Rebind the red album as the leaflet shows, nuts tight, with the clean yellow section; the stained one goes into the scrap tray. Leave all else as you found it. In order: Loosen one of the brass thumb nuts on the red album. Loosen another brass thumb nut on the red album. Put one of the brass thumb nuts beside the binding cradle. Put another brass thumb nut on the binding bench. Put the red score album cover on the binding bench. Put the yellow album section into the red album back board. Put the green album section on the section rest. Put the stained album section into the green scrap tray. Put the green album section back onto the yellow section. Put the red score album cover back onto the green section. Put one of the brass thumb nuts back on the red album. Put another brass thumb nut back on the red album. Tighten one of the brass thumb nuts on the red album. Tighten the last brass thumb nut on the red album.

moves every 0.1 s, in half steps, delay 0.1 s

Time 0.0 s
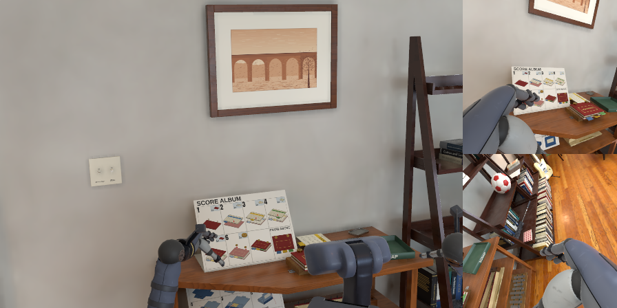C512 R641655581471548583594530516096t515488623i521606624m504606625r487607622l472604602e692658501 L482659622569559542523537410096t515512623i521394624m504394625r487393622l472396602e439715554

hold
R500498500 L500498500
R500490500e500492500 L500490500e500492500
R500482500e500482500 L500482500e500482500
R500474500e500472500 L500474498e500474500
R500466498e500466500 L500466498e500466500
R500458498e500460500 L500458500e500458502
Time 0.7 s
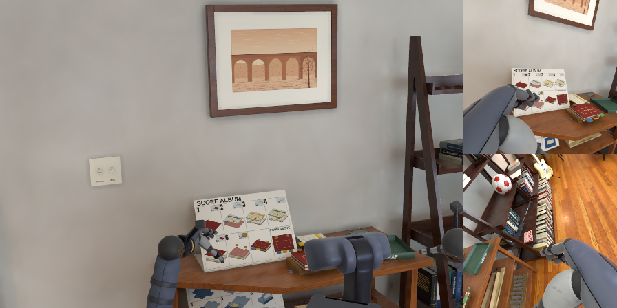C512 R641651581471548583594530515096t515488623i521606624m504606625r487607622l472604602e692654501 L482655622568559542523537410096t515512623i521394624m504394625r487393622l472396602e439711554

R500452500e498456500 L500450500e498452502
R500452500e498456500 L500452500e498454502
R500456500e500460500 L500456500e498456502
R500462500e500464500 L500462500e500462500
R500466500e500464500 L500466500e502466498
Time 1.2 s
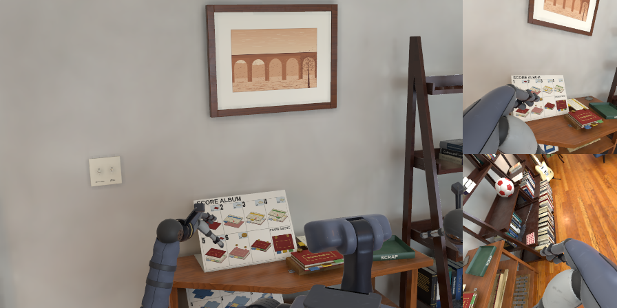C512 R641638581471548583594530515096t515488623i521606624m504606625r487607622l472604602e692641501 L482642622568560542523537410096t515512623i521394624m504394625r487393622l472396602e439697555

R500462500e500462500 L500464500e502464498
R500458500e500460500 L500458500e500460500
R500460500e500460500 L502460500e500460500
R500460500e500460500 L502460500e500460500
R500460500e500462500 L500460500e500460500
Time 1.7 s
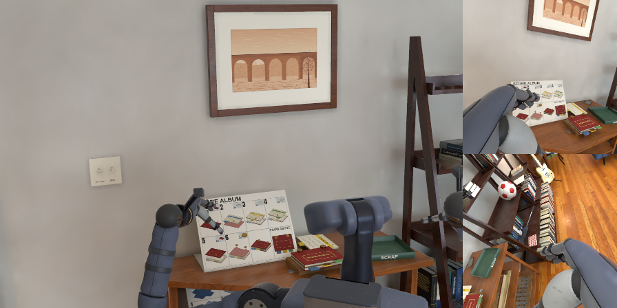C512 R641628581471548583594530515096t515488623i521606624m504606625r487607622l472604602e692632501 L482632622568559542523537410096t515512623i521394624m504394625r487393622l472396602e439688555

R500462500e500462500 L500460500e500462500
R500462500e500462500 L500462500e502464500
R500460500e500460500 L500460500e500460500
R502460500e500460500 L500460498e500460500
R500458498e500460500 L500458498e500460500
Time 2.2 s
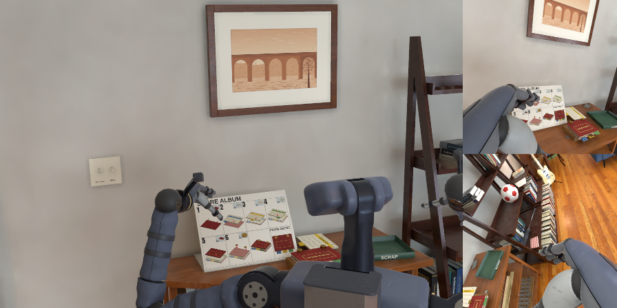C512 R641616581471548583594530515096t515488623i521606624m504606625r487607622l472604602e692619501 L482620622568560542523537410096t515512623i521394624m504394625r487393622l472396602e439675555

R500460498e500460500 L500460500e500462500
R500462500e500462498 L500464500e500464498
R500466500e500464500 L500466500e500466498
R500464500e500464500 L500462500e500462500
R500462500e500462500 L500460500e500462502
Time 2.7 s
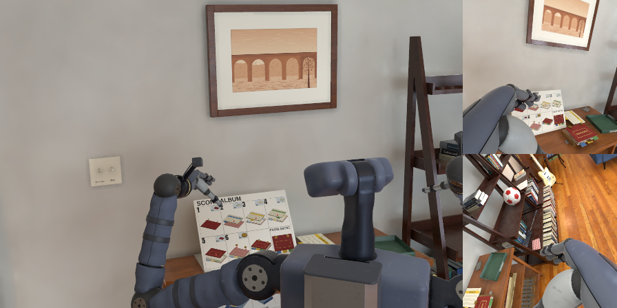C512 R641607581471548583594530515096t515488623i521606624m504606625r487607622l472604602e692611501 L482611622568559542523537410096t515512623i521394624m504394625r487393622l472396602e439667555

R500460500e500462500 L500462500e500462500
R500462500e500462500 L500464500e500464500
R500464500e500464500 L500464500e500464500
R500466500e500464500 L500464500e500464500
R502466500e502464500 L500464500e502464500
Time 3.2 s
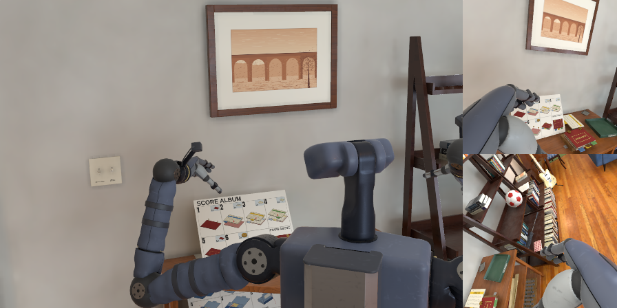C512 R641596581471548583594530516096t515488623i521606624m504606625r487607622l472604602e692600501 L482601622568559542523537410096t515512623i521394624m504394625r487393622l472396602e439657555

R502464500e502462500 L500464500e502464498
R500466500e502462498 L502468500e503466495
R500474498e502468498 L502474498e501474496
R500484498e502480498 L500482498e502482498
R500492500
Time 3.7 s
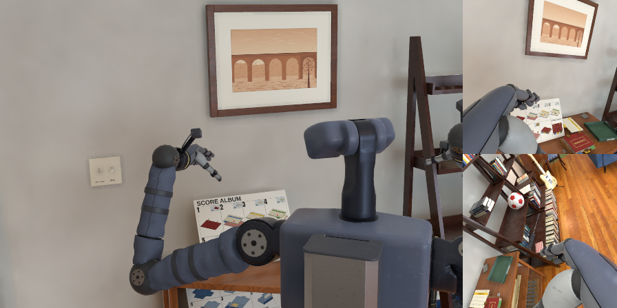C512 R641587581471548583594530516096t515488623i521606624m504606625r487607622l472604602e692591501 L482592622568559542523537410096t515512623i521394624m504394625r487393622l472396602e439648554

hold
hold
hold
L500498500
hold
B504500497
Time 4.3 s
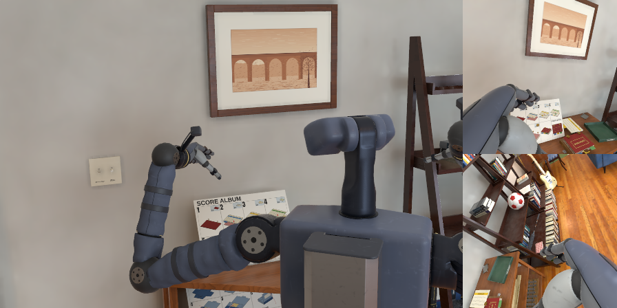C512 R641587581471548583594530515096t515488623i521606624m504606625r487607622l472604602e692589501 L482591622569559542523537410096t515512623i521394624m504394625r487393622l472396602e439647554

B514500491
B525500483
B535499475
R508504511 B545499468
L507500507 B553498464
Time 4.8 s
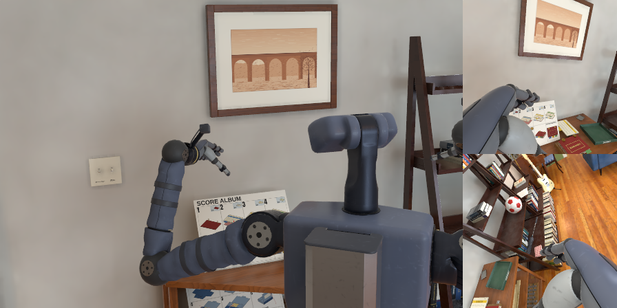C512 R651586586477548585595529510096t515488623i521606624m504606625r487607622l472604602e699589505 L494591637571559538517537409096t515512623i521394624m504394625r487393622l472396602e451647576

R504502501 B559498460
B563497457
B565497456
B565497456
B563498458
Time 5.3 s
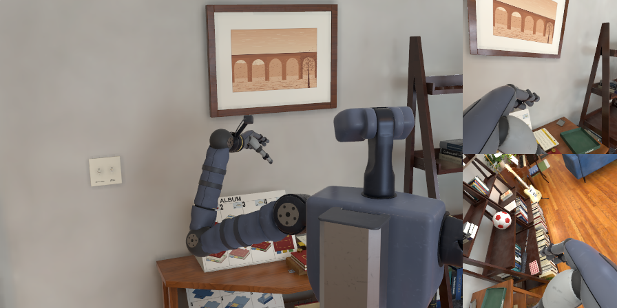C512 R681587600490548587595530494096t515488623i521606624m504606625r487607622l472604602e715590511 L535591676576559526503537407096t515512623i521394624m504394625r487393622l472396602e482646623

B560498461
B554498464
B546498468
B536499475
B526499484
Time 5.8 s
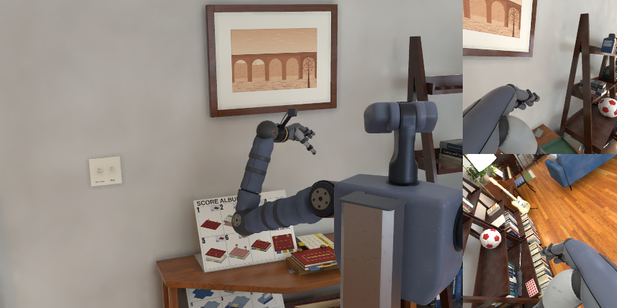C512 R707587608501548588594530482096t515488623i521606624m504606625r487607622l472604602e727590514 L572591702579560516490537408096t515512623i521394624m504394625r487393622l472396602e508646652

R493496495 L491498494 B515500491
B506500498
B503500506
B507500515
B512500525
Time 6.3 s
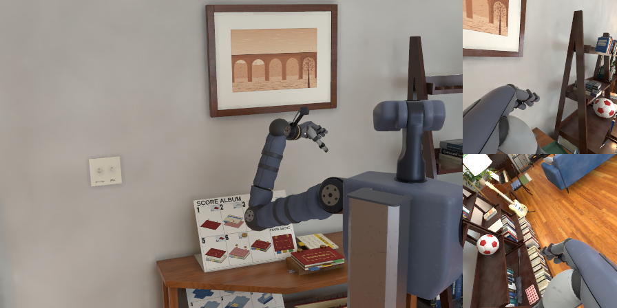C512 R713586611503548588593530480096t515488623i521606624m504606625r487607622l472604602e733590519 L580590707579559514489537408096t515512623i521394624m504394625r487393622l472396602e515647659

L505502505 B517500534
R503502508 L503502506 B521500543
R499500504 B525501551
L496500499 B529501559
B532502564
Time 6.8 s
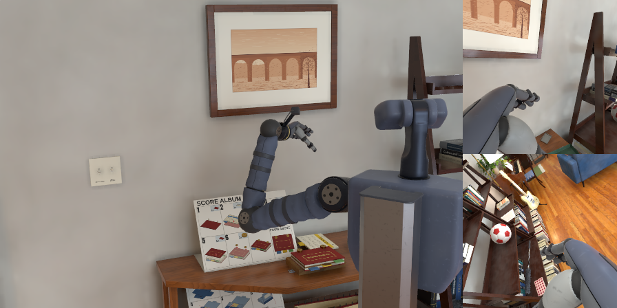C512 R711587636490548587595530495096t515488623i521606624m504606625r487607622l472604602e746589551 L565590710576559526503537407096t515512623i521394624m504394625r487393622l472396602e508647652

B535502570
R501502504 B537502574
R499500504 L498500502 B539503578
L496500501 B541503582
B541503582
